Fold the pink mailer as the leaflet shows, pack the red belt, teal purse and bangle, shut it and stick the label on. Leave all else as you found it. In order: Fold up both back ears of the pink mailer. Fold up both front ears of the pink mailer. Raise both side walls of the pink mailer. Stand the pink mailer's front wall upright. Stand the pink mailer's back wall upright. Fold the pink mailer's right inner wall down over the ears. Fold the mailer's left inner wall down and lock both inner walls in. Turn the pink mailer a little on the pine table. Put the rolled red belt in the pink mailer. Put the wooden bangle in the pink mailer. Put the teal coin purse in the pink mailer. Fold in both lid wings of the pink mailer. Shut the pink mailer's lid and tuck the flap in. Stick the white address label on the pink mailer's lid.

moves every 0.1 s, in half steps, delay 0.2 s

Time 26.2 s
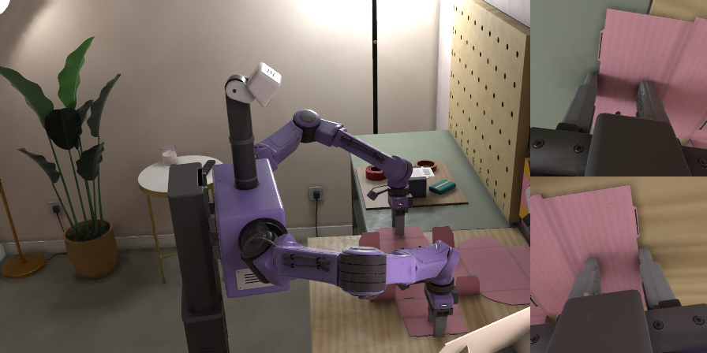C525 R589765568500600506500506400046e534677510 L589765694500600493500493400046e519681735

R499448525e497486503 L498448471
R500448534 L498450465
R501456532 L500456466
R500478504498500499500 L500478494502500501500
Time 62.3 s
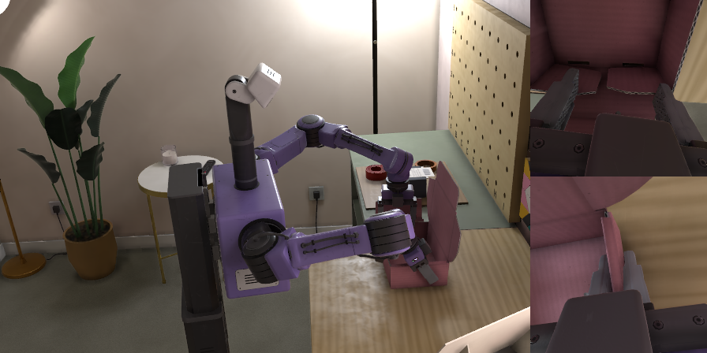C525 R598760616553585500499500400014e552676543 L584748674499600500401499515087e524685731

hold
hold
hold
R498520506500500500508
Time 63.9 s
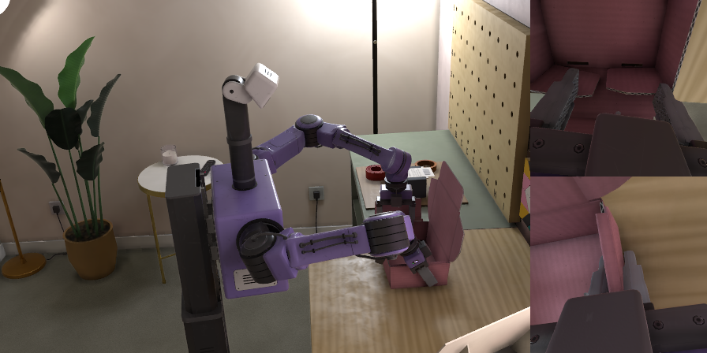C525 R598762616550586500499501400014e553677544 L583748674500600501401500515087e524685731

L514404514483446489500
L517424522473420486500
L520450527468402482500
L521470529463392479500e436500551
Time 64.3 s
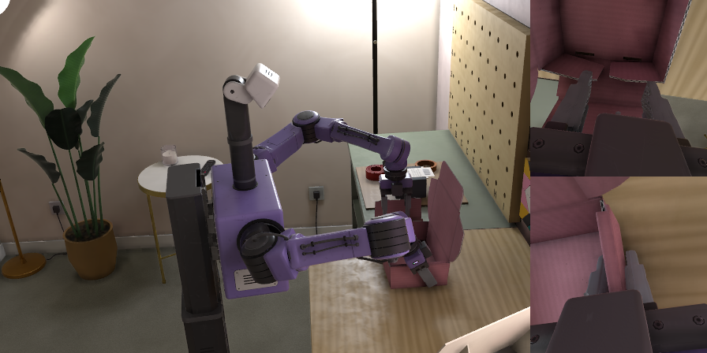C525 R597763616549587502500502400018e553678543 L583737674503600497400503504059e521681733

R506540500 L522478532461388479500e434508550
R509532499 L524478533461386479500e433510547
R509524499 L525478535460386481500e438508539
R509516499 L524478537461386479500e443504532
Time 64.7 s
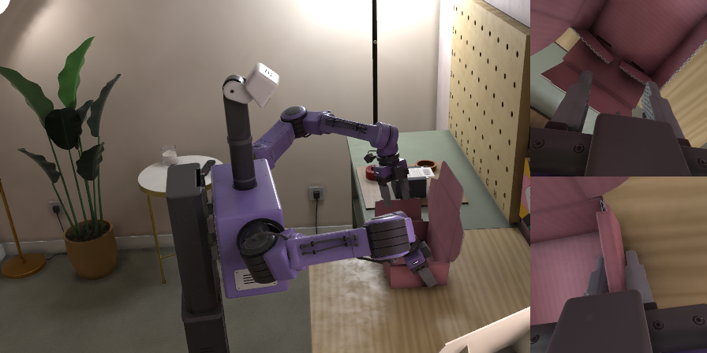C525 R597763616549587502500502400018e553678542 L585730678517598486410509457059e511679740

R510512497495500490500 L523480541460388481500e446506529
R509512499 L523486558458396482500
R509512499 L524496582456410486500
R509514499 L527516609454438491500
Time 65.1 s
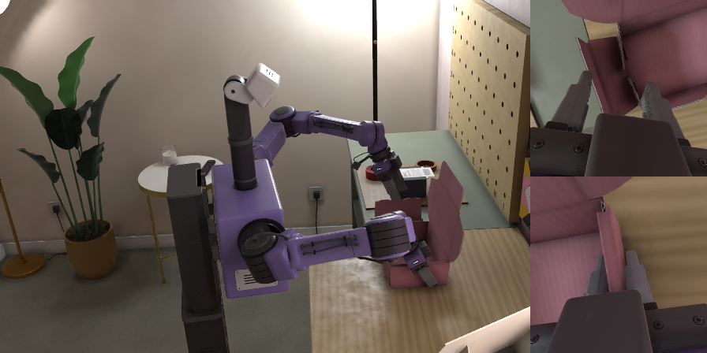C525 R597762616549587501500501400018e553678542 L588725684541590484460502408059e502680746

L527542621454466497500
L527584598457484501500
L525612557461494500500
L520598503468498499500
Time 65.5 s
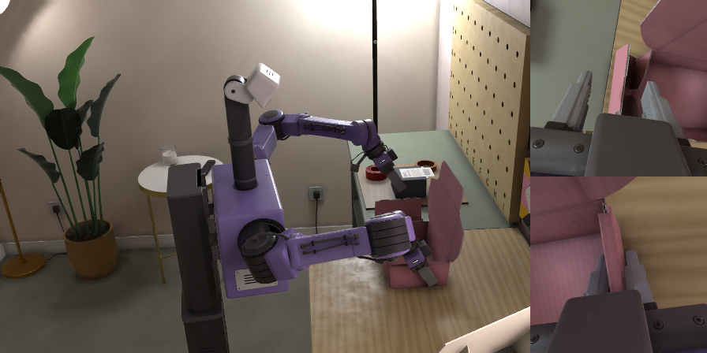C525 R598762616551586501501501400018e553678543 L592726698552583482498480402059e491685751

L514560463475500499500
L509522431478500500500
L506502417480500501500
L504500412483500500500e529502492
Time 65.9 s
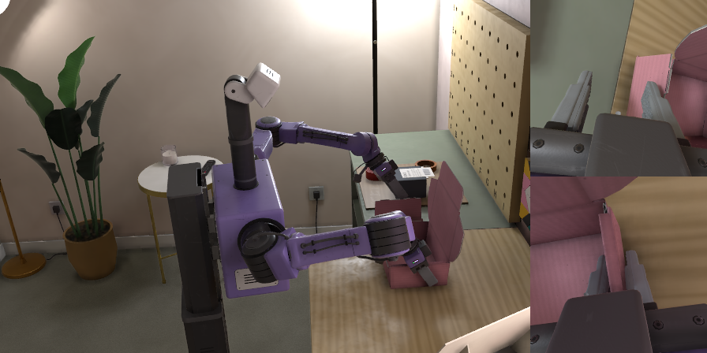C525 R598762616551586501501501400018e553677542 L595740703553578467500461408059e488691753

L504506412483500500500
L503518407483500500500
L505530403
L504538410510502502500
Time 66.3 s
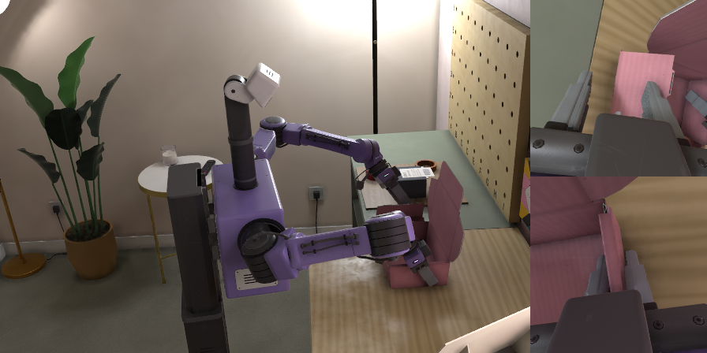C525 R598762616551586501501500400018e553677543 L595740690553575460501452412059e493690751

L505540425540502502500
L506538445570502501500e600450440
L510534463588500499500e612444420
L511540487580500498500
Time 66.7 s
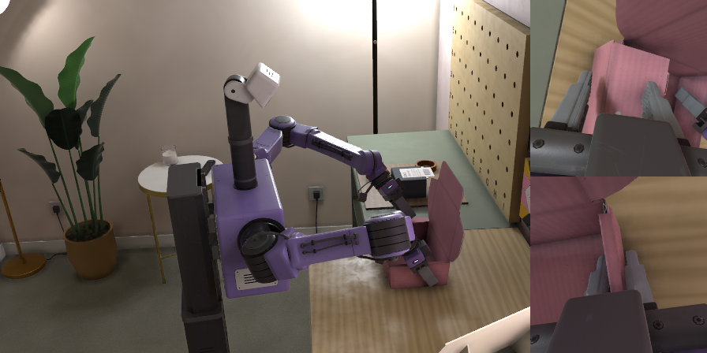C525 R598762616551586501501500400018e553677543 L595745676553575461500454411059e502689748

L513548505558498499500
L513558522535498498500
L514562531
L511548528
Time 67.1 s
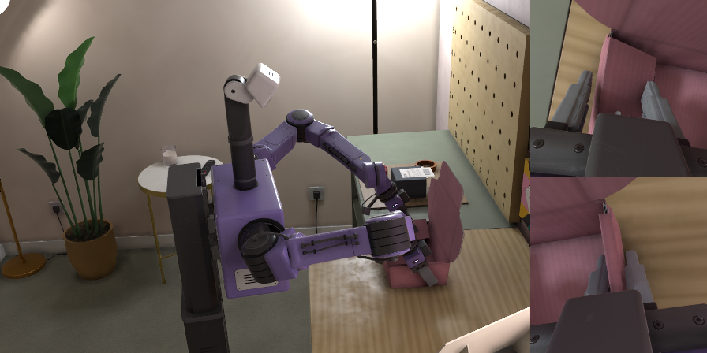C525 R598762616551586501501500400018e553677543 L596751671553585494500493400059e516682737

hold
hold
hold
hold
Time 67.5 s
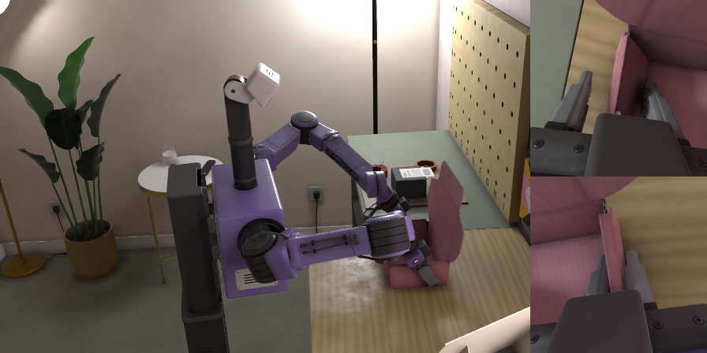C525 R598762616551586501501500400018e553677543 L597758675553585500501500400059e518683736

hold
hold
L504508501499500502460
L504508501499500502460
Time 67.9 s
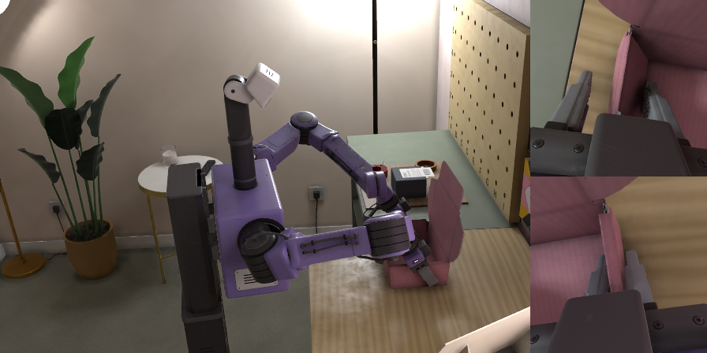C525 R598762616551586501501500400018e553677543 L597758675554584500500500400059e518683736

L504506501502500501460
L506500507502500501473
hold
hold
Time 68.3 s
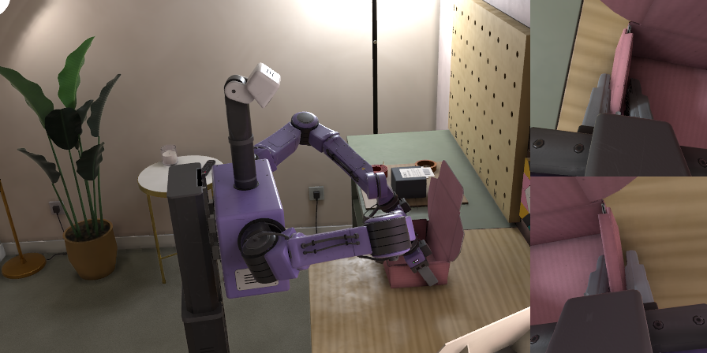C525 R598762616551586501501501400019e553677543 L597759675553585500500499400020e518684736

L503500497500500500500
hold
hold
hold
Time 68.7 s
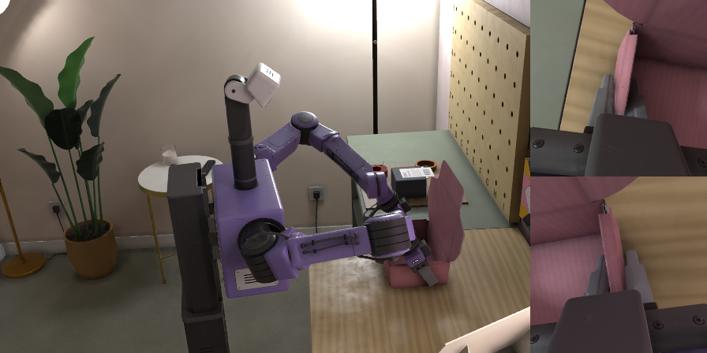C525 R598762616551586501501501400019e553677543 L597759676553585501500501400013e518684736

hold
hold
L503522497498500499508
L503540497e507522498
